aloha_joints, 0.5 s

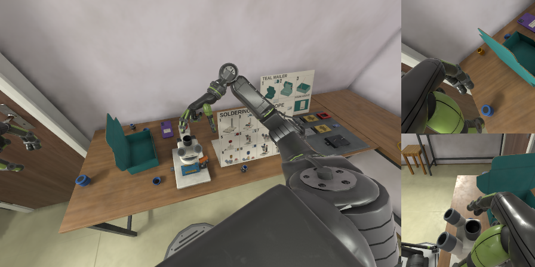R joints 46 47 -26 96 112 -98 -7, 391 -191 308, -56 30 -77, 46 89 1, 96, tips 15 -10 124, 23 104 125, 6 104 125, -10 40 66, -21 39 60. L joints 106 70 -87 116 84 -71 32, 465 269 376, 1 -1 -100, -96 29 -1, 46, tips 16 -16 124, 23 -77 125, 6 -77 126, -10 -40 66, -22 -39 59. Torso joints 463. Base. Head -28 48. Camera 92 -38 669, 58 -32 -75, -48 -88 0
[1.851, 1.228, -1.516, 2.032, 1.465, -1.245, 0.556, 0.48, 0.016, -0.016, 0.124, 0.023, -0.077, 0.125, 0.006, -0.077, 0.126, -0.010, -0.040, 0.066, -0.022, -0.039, 0.059, 0.806, 0.814, -0.453, 1.677, 1.953, -1.703, -0.119, 1.00, 0.015, -0.010, 0.124, 0.023, 0.104, 0.125, 0.006, 0.104, 0.125, -0.010, 0.040, 0.066, -0.021, 0.039, 0.060, 0.463, 0.000, 0.000, 0.000, -0.496, 0.846]

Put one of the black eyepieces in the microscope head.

[1.852, 1.228, -1.515, 2.033, 1.465, -1.246, 0.557, 0.48, 0.016, -0.016, 0.124, 0.023, -0.078, 0.126, 0.006, -0.078, 0.126, -0.010, -0.040, 0.065, -0.021, -0.040, 0.058, 0.806, 0.814, -0.452, 1.677, 1.953, -1.703, -0.119, 1.00, 0.015, -0.010, 0.123, 0.023, 0.103, 0.125, 0.006, 0.104, 0.125, -0.010, 0.040, 0.066, -0.021, 0.039, 0.060, 0.463, 0.011, 0.045, -0.273, -0.496, 0.846]
